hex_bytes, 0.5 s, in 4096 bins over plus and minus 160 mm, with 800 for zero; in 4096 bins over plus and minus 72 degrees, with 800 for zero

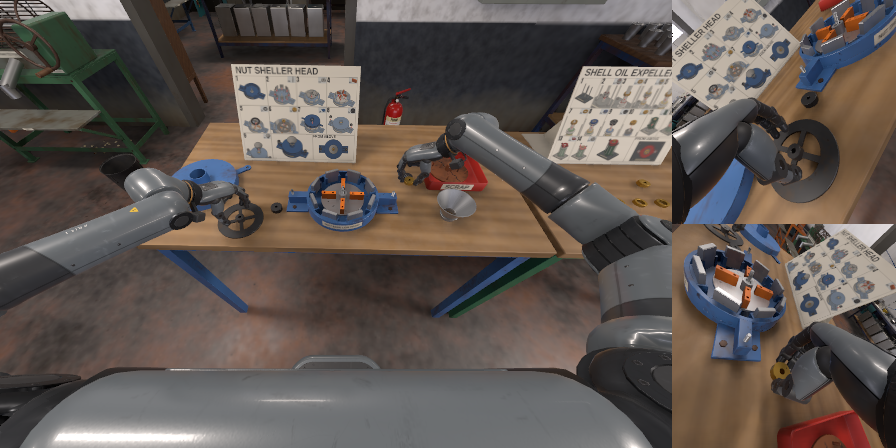R 232 492 528, 0 100 0, -84 0 54, 21, tips 17 26 123, 25 65 125, 6 62 124, -13 42 57. L -294 511 410, 4 100 5, -47 7 -88, 56, tips 17 -10 124, 27 -83 124, 6 -83 125, -13 -40 66. Base. Head 0 54. Camera 552, 0 81 58, 100 0 0

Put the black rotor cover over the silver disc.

800800800800800800EFD8008008008008008008008008008008008007F77FD90E7FE7FF7EAD6B8017378087F08E88028008F1802800800800800800800800800
